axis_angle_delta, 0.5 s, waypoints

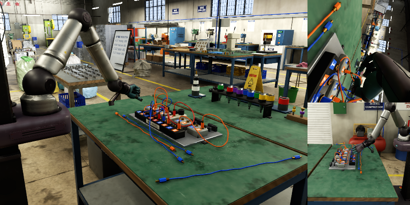R 632 215 124, 82 -25 -52, 29 96 0, 9, tips 18 30 106, 18 64 108, 6 43 74, -10 41 66, -22 39 60. Base. Camera -91 -1014 510, 53 80 -27, 84 -55 0

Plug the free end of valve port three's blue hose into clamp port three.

position: 8.2 7.5 -3.9; rotation: 0.26 0.96 0.12 21.0; gripper: 1.0; thumb: 0.0 -0.1 0.0; index: 0.0 0.0 0.1; middle: 0.0 0.0 -0.1; ring: 0.0 0.0 -0.1; little: 0.0 0.0 0.0
base: 0.0 0.0 0.0
